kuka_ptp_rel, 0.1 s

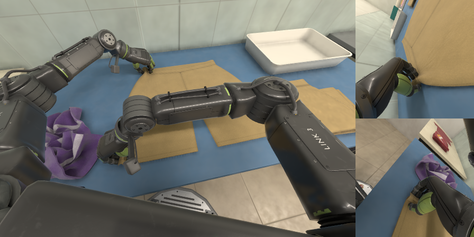R joints 82 -8 -92 104 79 -56 5, 212 214 796, 1 -4 -100, -31 95 -4, 24, tips 14 26 125, 21 66 125, 4 64 125, -12 61 122, -28 63 109. L joints 74 44 -71 63 103 -53 -69, 649 269 797, 35 5 -93, -33 94 -7, 21, tips 15 -27 124, 21 -65 126, 4 -62 126, -12 -60 122, -28 -62 109. Torso joints 282. Base. Head 10 55. Camera 92 14 1240, 56 10 -82, 17 -98 0

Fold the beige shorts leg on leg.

R: PTP_REL {A1 -0.01, A2 -0.03, A3 0.00, A4 -0.05, A5 0.02, A6 -0.01, A7 -0.02}
R: GRIP(13.3)
R: SET_thumb({thumb_x 0.0, thumb_y 1.2, thumb_z 0.2})
R: SET_index({index_x 0.0, index_y -1.8, index_z 0.0})
R: SET_middle({middle_x 0.0, middle_y -1.5, middle_z 0.0})
R: SET_ring({ring_x 0.0, ring_y -2.0, ring_z 0.0})
R: SET_little({little_x -0.1, little_y -1.6, little_z 0.0})
L: PTP_REL {A1 -0.01, A2 0.00, A3 0.02, A4 -0.05, A5 0.03, A6 -0.01, A7 -0.06}
L: GRIP(11.1)
L: SET_thumb({thumb_x 0.0, thumb_y -1.3, thumb_z 0.0})
L: SET_middle({middle_x 0.0, middle_y 1.6, middle_z 0.0})
L: SET_ring({ring_x 0.0, ring_y 1.6, ring_z 0.0})
L: SET_little({little_x 0.0, little_y 1.6, little_z 0.0})
